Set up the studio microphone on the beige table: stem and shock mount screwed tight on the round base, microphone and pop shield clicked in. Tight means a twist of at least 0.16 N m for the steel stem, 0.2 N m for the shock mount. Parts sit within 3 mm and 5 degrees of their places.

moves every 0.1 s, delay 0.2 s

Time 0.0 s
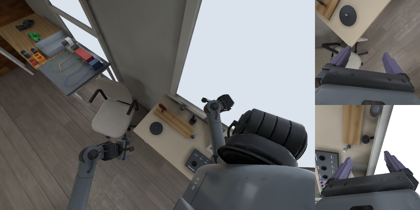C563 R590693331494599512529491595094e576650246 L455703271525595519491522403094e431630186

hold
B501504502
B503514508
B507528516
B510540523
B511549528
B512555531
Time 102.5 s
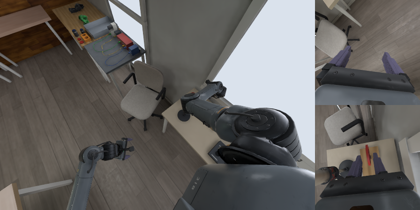C563 R590715386463582544577500564034e544633319 L454704274525595519490522403094e429631189

R500500500500500500497
R498505502
R496511504
R494514506500500499495
R494514507500500499488
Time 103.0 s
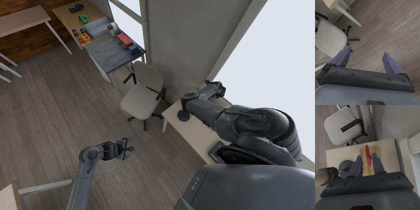C563 R590717386463582544577500564031e544632320 L454704274525595519490522403094e429631189

R494514506
R495512506
R497507504
R499502502
hold
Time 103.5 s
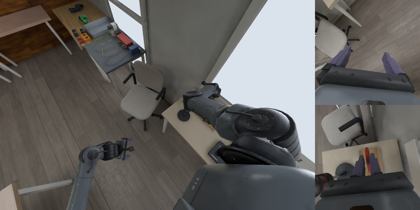C563 R587724390464582544577500564019e547631322 L454704274525595519489522403094e429631189

R500500500500500500481
hold
hold
hold
hold
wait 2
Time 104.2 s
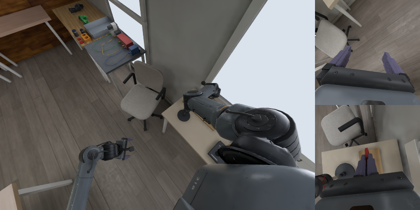C563 R587724390464582544577500564008e547631322 L454704274525595519490522403094e429631189

hold
R500490499
R500479499500501500500
R499470495499503500500
R497465489498505500500
R494465480499511499500
R493468471499516499500
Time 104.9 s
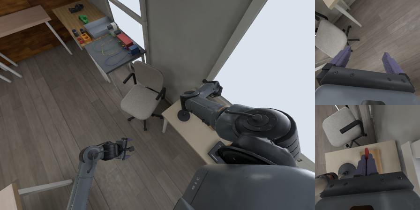C563 R587716389465583544578500562007e542631321 L454704274525595519489522403094e429631189

R491470466499518500500
R492470465499519500500
R492470465499519500500
R492471465500519500500
R493472466501518500500
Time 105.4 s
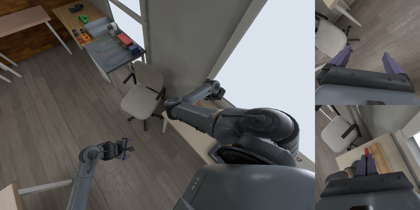C563 R583697373480584551593499537007e521628310 L454704274525595518489522403094e429631189

R494476469501516501500
R496491478501512501500
R498507488501506500500
R498508496
R499504498499501500500
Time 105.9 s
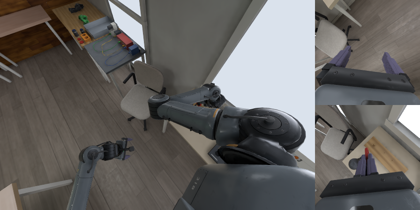C563 R579685356496582556600500507007e503612308 L454704274525595518489522403094e429631189

hold
hold
R500502500
R500505500500501500500
R500506500
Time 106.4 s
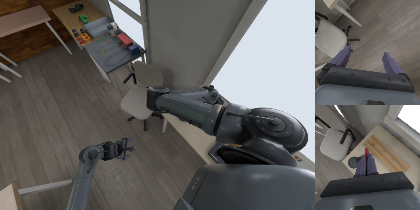C563 R579687355497583556600500504007e502607312 L454704274525595519489522403094e429631189

R500505501
R500504500
R499504500
hold
hold
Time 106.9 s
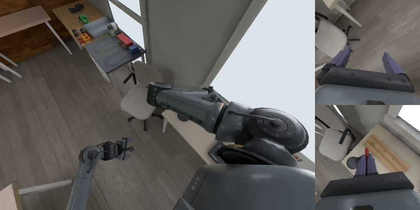C563 R579690355498583556600500504007e502603316 L454704274525595519490522403094e429631189

hold
R500503499
R500506499
R500507500
R500507500
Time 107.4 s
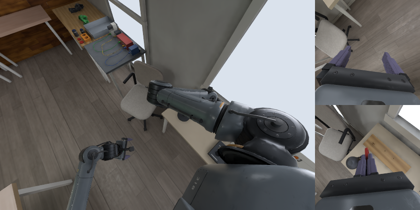C563 R579691355498582557600500504007e503603317 L454704274525595519490522403094e429631189

R500506499
R499508499
R499509499
hold
hold
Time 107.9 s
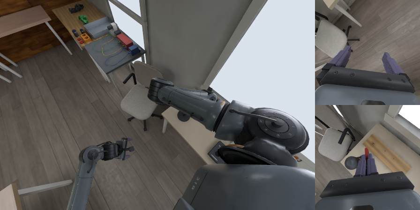C563 R579692355498582557600500504007e504602318 L454704274525595519489522403094e429631189

R499506499
R499503499
R499501499
R499499500
hold
hold
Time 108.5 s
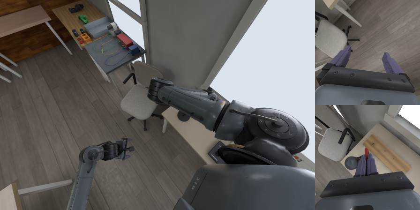C563 R579692355498582557600500504007e504601319 L454704274525595519490522403094e429631189

hold
R500499500500499500519
hold
hold
hold
hold
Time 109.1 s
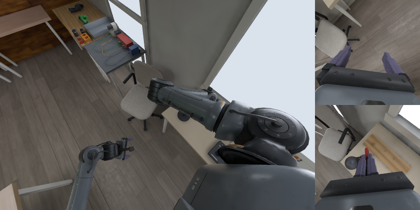C563 R579692355498582557600500504014e504602318 L454704274525595519489522403094e429631189

hold
hold
hold
R500493495
R500485489
R501478483
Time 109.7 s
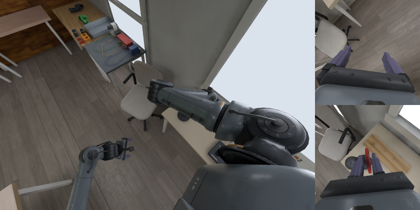C563 R579692355497582557600500504026e504602318 L454704274525595519490522403094e429631189

R502474482
R500483488e498525472
R499495496e503502503
Re506491519
Re507490520
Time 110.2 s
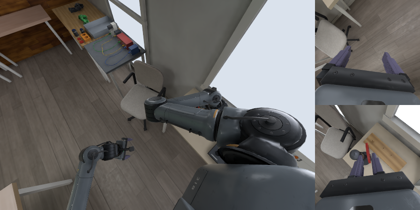C563 R579681347498582556600500504026e500613303 L454704274525595518490522403094e429631189

Re507489522
Re508487523
Re509484523
Re510482524
Re512480526
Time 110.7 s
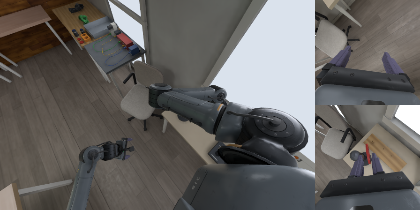C563 R579681348498582557600500504026e504606315 L454704274525595519490522403094e429631189

Re514479526
Re516477526
Re518476525
Re521475524
Re523474524
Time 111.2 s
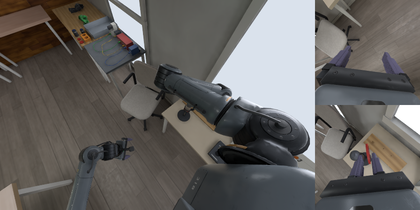C563 R579681348498582557600500504026e511594329 L454704274525595519490522403094e429631189

Re525474522
Re528474521
Re531475518
Re532476516
Re534476514
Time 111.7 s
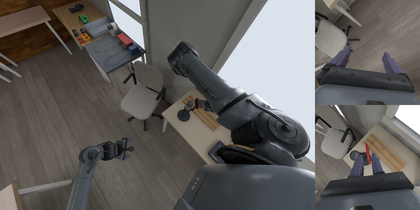C563 R579682348498582557600500504026e525580341 L454704274525595519490522403094e429631189

Re536477512
Re536479510
Re537479506
Re540480505
Re540483503
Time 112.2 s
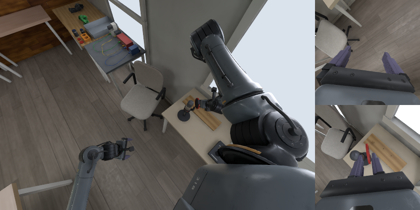C563 R579681348498582557600500504026e544567349 L454704274525595519490522403094e429631189

R501499500e539483500
Re540485498
Re538489497
Re538490495
Re538492493
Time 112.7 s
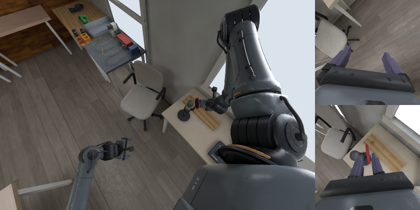C563 R582679346498582557600500504026e570555348 L457702273525595519489522403094e432629188

Re534494492
Re532495491
R500500501e530497490
Re527498490
Re525499490
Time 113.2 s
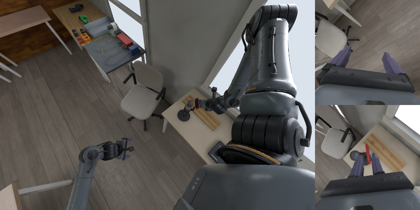C563 R579681348497582557600500504026e586553345 L454704274525595519490522403094e429631189

Re523500490
R499497498500500500511e518499491
R494487491e504491496
R490478485500501500519
R490480487
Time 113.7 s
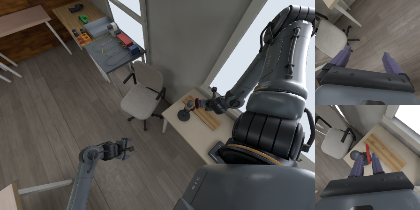C563 R578680347497582557600500505026e599552340 L454704274525595519490522403094e429631189

R492487492
R495494496
R498498499
hold
hold
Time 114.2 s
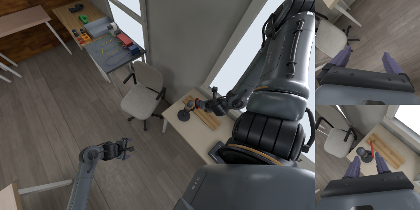C563 R574672342498582557600500504045e596546340 L454704274525595519490522403094e429631189

hold
hold
hold
hold
hold
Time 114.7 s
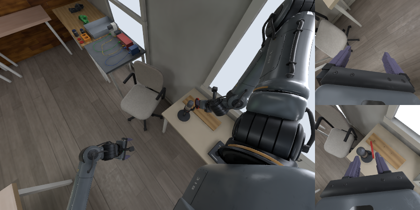C563 R574672342498582557600500504045e596546340 L454704274525595519489522403094e429631189

hold
hold
hold
hold
hold
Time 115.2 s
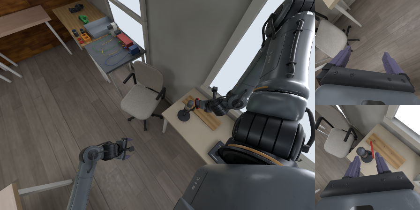C563 R574672342498582557600500504045e596546340 L454704274525595519489522403094e429631189

done
